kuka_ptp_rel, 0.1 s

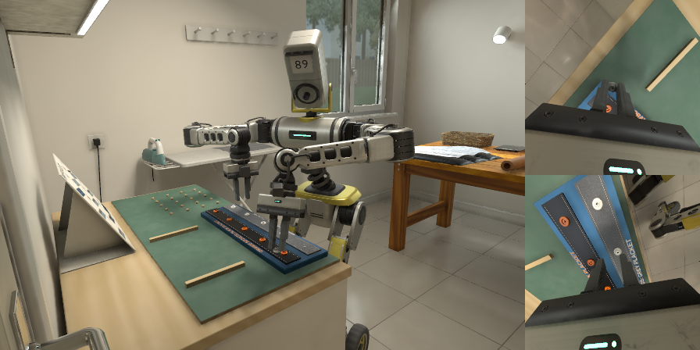R joints 90 35 -86 118 -88 94 21, 360 -95 901, 0 0 -100, -88 48 0, 27. L joints 95 37 -98 87 76 -75 -116, 570 193 883, 34 7 -94, 20 -98 0, 16. Torso joints 333. Base. Camera 1158 608 1245, -77 -59 -25, -60 80 -4

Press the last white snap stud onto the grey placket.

R: PTP_REL {A1 0.23, A2 0.01, A3 0.20, A4 -0.02, A5 0.32, A6 0.19, A7 0.00}
L: PTP_REL {A1 2.02, A2 2.66, A3 -1.80, A4 6.31, A5 0.17, A6 -0.34, A7 3.57}
L: GRIP(0.0)
SET_torso({t1 -2.2})
